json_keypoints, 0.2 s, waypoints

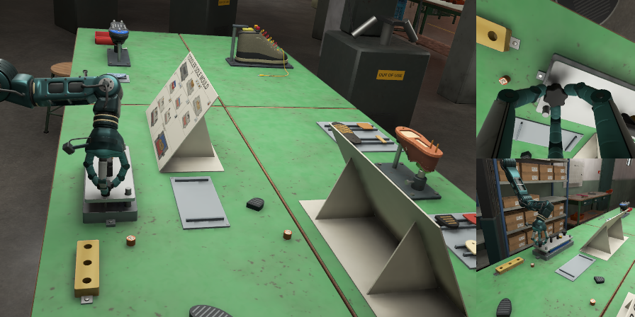R 319 -426 102, 1 0 -100, 81 58 1, 32, tips 0 -25 152, 22 13 152, -20 12 152. Base. Camera -485 -1200 746, 80 40 -44, 49 -86 11
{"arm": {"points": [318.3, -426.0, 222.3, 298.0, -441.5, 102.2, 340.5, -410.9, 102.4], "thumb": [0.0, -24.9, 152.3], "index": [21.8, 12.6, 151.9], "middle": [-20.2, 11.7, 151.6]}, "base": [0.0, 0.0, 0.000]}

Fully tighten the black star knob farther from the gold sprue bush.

{"arm": {"points": [319.3, -425.7, 223.2, 301.8, -428.9, 103.0, 338.5, -421.6, 103.3], "thumb": [0.0, -5.9, 144.3], "index": [0.8, 0.6, 140.9], "middle": [-0.2, -0.3, 140.6]}}
